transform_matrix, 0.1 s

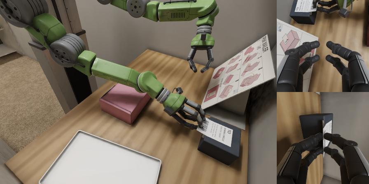R 690 -64 881, 94 -1 -34, 34 -1 94, 0, tips 18 -6 147, 18 10 147, -18 9 147, -18 -6 147. L 613 149 967, 25 -53 -81, -97 -15 -20, 13, tips 18 15 147, 18 -15 146, -18 -15 147, -18 15 147. Base. Camera 644 -452 1318, -36 64 -68, 86 51 3
right matrix: 0.013 0.345 0.939 0.690 1.000 -0.005 -0.012 -0.064 0.001 0.939 -0.345 0.881; gripper: 0.000; thumb: 0.018 -0.006 0.147; index: 0.018 0.010 0.147; middle: -0.018 0.009 0.147; ring: -0.018 -0.006 0.147
left matrix: 0.013 -0.969 0.248 0.613 -0.833 -0.148 -0.534 0.149 0.553 -0.199 -0.809 0.967; gripper: 0.013; thumb: 0.018 0.015 0.147; index: 0.018 -0.015 0.146; middle: -0.018 -0.015 0.147; ring: -0.018 0.015 0.147
base: 0.000 0.000 0.000

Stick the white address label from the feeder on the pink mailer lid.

right matrix: 0.013 0.346 0.938 0.683 1.000 -0.005 -0.012 -0.065 0.000 0.938 -0.346 0.890; thumb: 0.018 0.001 0.144; index: 0.018 -0.002 0.143; middle: -0.018 0.001 0.143; ring: -0.018 0.005 0.142
left matrix: 0.014 -0.969 0.247 0.613 -0.833 -0.148 -0.533 0.149 0.553 -0.198 -0.809 0.967; index: 0.018 -0.016 0.147
